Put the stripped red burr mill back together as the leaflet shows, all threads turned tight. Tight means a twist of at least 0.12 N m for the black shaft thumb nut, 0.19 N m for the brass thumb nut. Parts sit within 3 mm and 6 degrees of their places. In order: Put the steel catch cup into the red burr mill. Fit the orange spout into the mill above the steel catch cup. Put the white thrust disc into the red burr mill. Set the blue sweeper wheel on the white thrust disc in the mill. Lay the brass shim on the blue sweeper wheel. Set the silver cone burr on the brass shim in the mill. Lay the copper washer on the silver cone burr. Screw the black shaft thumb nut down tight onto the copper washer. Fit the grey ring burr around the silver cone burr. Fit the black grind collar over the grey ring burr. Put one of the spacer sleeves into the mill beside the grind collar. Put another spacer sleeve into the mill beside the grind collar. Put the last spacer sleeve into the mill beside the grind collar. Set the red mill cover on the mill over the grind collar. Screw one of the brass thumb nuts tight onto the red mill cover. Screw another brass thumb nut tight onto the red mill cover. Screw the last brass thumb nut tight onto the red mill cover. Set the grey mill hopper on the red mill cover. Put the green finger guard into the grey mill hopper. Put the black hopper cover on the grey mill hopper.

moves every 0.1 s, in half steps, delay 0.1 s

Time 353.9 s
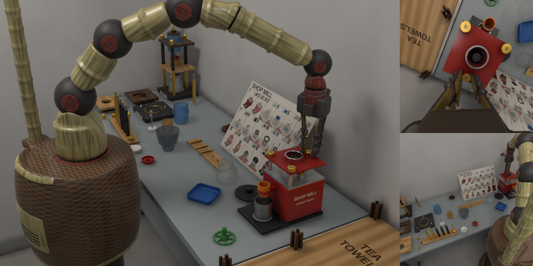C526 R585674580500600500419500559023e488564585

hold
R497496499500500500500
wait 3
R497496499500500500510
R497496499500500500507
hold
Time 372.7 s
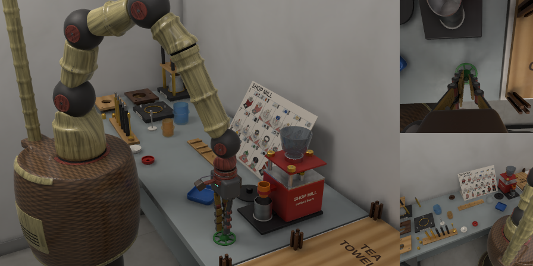C526 R516716537500600500545500411012e467558561

R496496501500500500496
hold
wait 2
R499484498
R500466500
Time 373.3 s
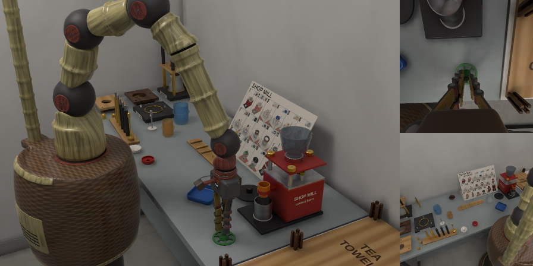C526 R516716538500600500545500411012e466558561

R498440501
R499420503
R506402506
R514396510
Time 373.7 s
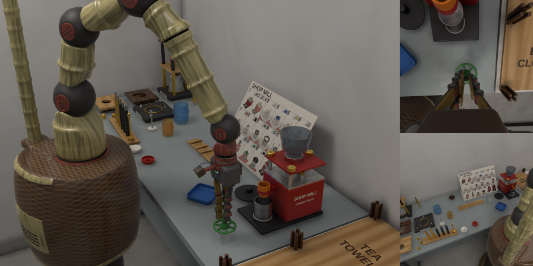C526 R516706538500600499545499411012e461551563

R523394516
R530396521
R537400524
R542402528
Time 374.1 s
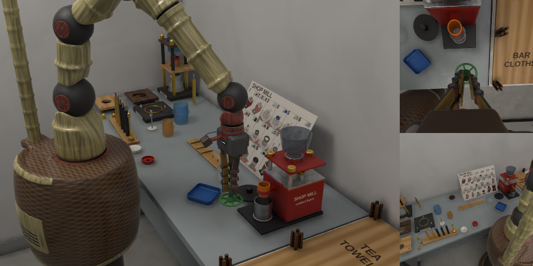C526 R521684541500600499545499411012e452541569

R547404532
R551406534
R553412534
R557414537
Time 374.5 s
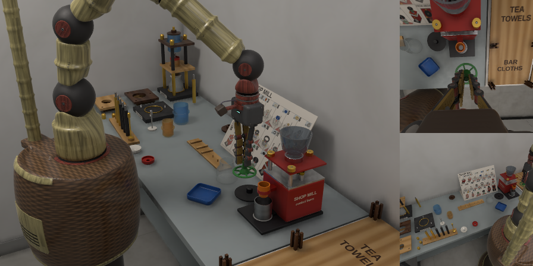C526 R533662548500600499545499411012e449536575

R560418540502500499500
R561420542
R563424542
R567428544
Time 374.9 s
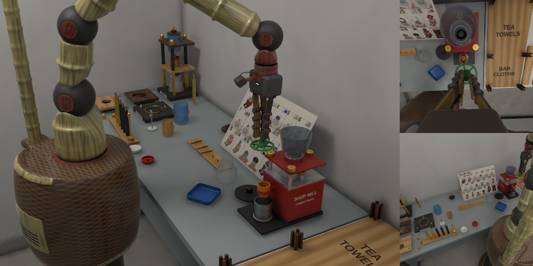C526 R546645557500600499545499411012e451535578

R571438547
R573450550
R571472547
R563494542
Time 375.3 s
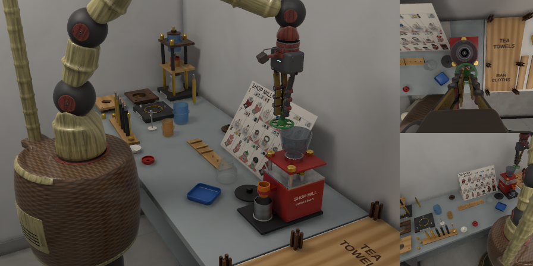C526 R562633567500600499545500411012e460538581

R547524532
R530546521
R514560510
R503560505
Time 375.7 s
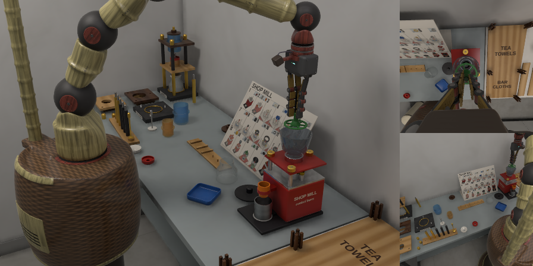C526 R572640573499600500545500411012e470544583

R497554502
R496546501
R497534499
R497522499
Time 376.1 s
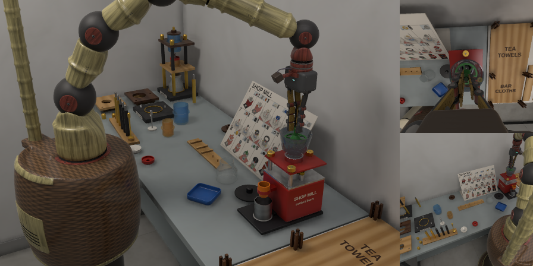C526 R572652573500600500545500411012e473548583

hold
R494500499
hold
hold
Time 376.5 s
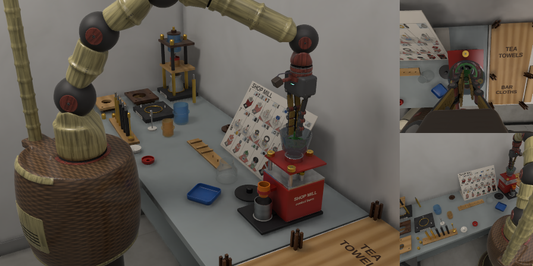C526 R572654573500600500545500411012e474549583

hold
R498498501
hold
hold
hold
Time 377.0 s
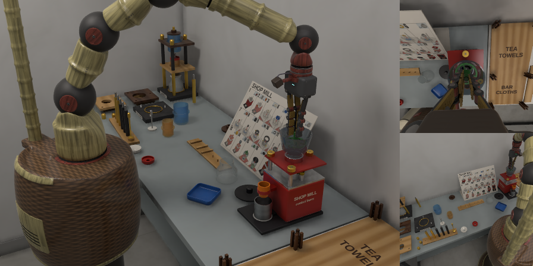C526 R572655573500600500545500411012e474549583

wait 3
R497498499
R497502499
R497506499
R496508501
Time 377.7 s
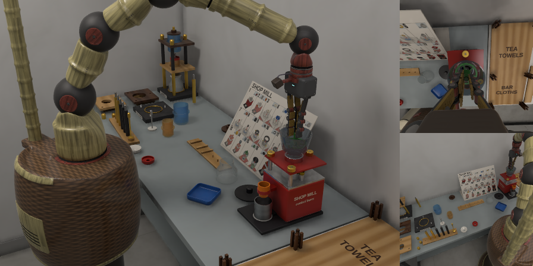C526 R572655573500600500545500411012e474549583

R496508501
R496506501
R497506499
R497504499
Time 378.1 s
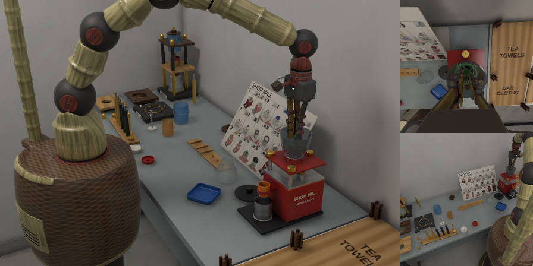C526 R572657573500600500545500411012e474550583

hold
hold
R496496501500500500510
R496496501500500500507
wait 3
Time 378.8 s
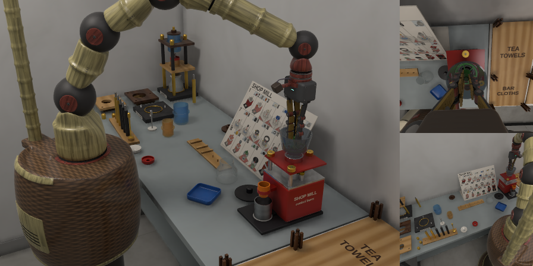C526 R572658573500600500545500411012e475550583

hold
R497496499
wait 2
R497482499
R496466501
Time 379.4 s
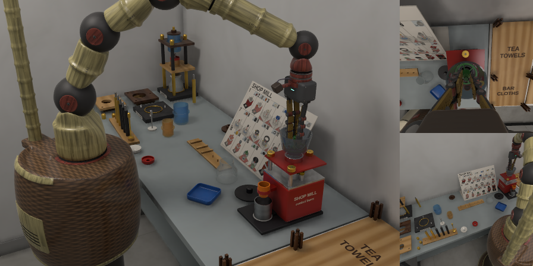C526 R572658573500600500545500411019e475550583

R494444502
R491432504500500500516
R482428512
R468436521
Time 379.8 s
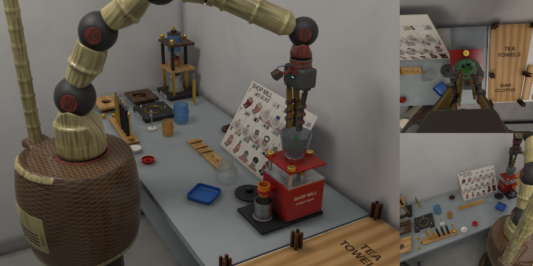C526 R571647574500600500545500411019e472547583

R449458536
R434484545
R427514553
R427538553
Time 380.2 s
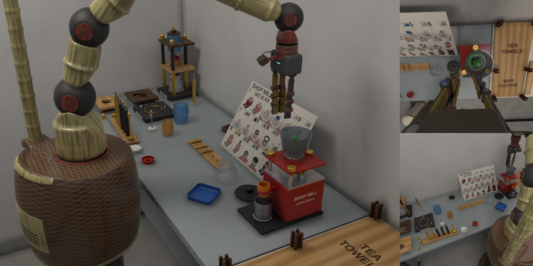C526 R561641582501600499545499411035e462540586

R432560549
R437572543
R447582537
R456588528
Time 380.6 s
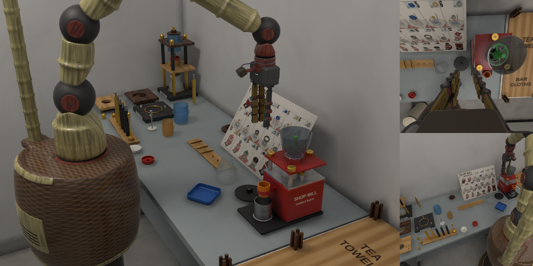C526 R547655592500600499545499411035e454537590

R468594521
R475600514
R486602507
R491602504
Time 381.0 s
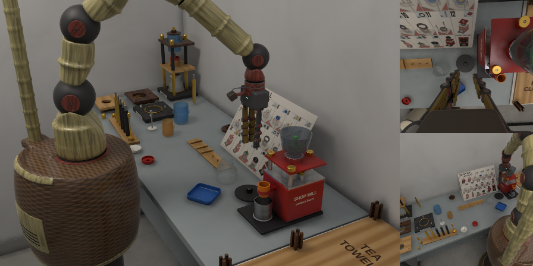C526 R541676596500600500545500411035e458541592

R494602502
R496598501
R497586499
R497572499
